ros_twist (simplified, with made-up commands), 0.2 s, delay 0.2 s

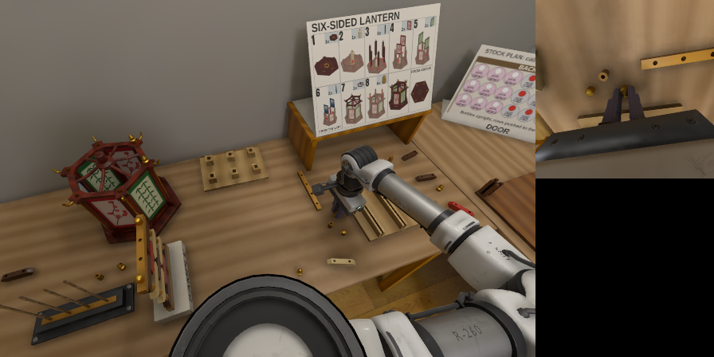R 629 -210 26, 0 0 -100, 92 39 0, 13. Base. Head 0 52. Camera 245 0 679, 62 0 -79, 0 -100 0

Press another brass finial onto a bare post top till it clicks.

twist: {linear: {x: 0.000, y: 0.000, z: 0.080}, angular: {x: 0.00, y: 0.00, z: 0.00}}
gripper: {position: 0.000}
cmd_vel: {linear: {x: 0.000, y: 0.000}, angular: {z: 0.00}}
head: {pan: 0.00, tilt: 0.00}
